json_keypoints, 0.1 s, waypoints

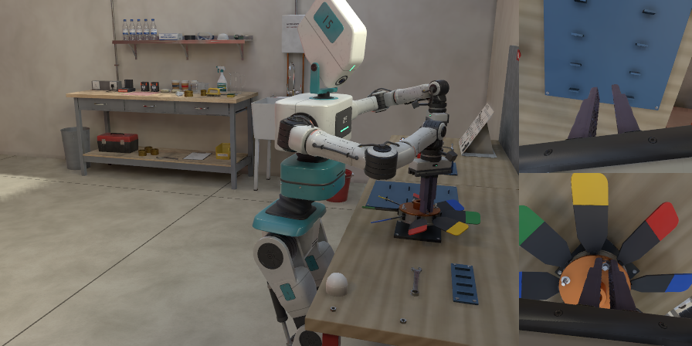R 445 -53 100, -1 0 -100, -74 -67 0, 12. L 410 400 187, 1 0 -100, -39 92 0, 22. Base. Camera 615 -1723 651, -40 88 -26, 91 42 -1
{"right": {"points": [446.0, -53.5, 219.8, 457.1, -42.4, 99.8, 433.3, -63.8, 99.9]}, "left": {"points": [409.1, 400.6, 307.1, 401.7, 419.9, 187.0, 418.3, 381.0, 187.2]}, "base": [0.0, 0.0, 0.000]}

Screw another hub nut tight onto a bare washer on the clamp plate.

{"right": {"points": [445.6, -53.6, 220.8, 464.3, -49.1, 100.7, 426.2, -57.2, 100.8]}, "left": {"points": [409.3, 400.7, 306.7, 401.7, 420.0, 186.6, 418.1, 381.0, 186.8]}}
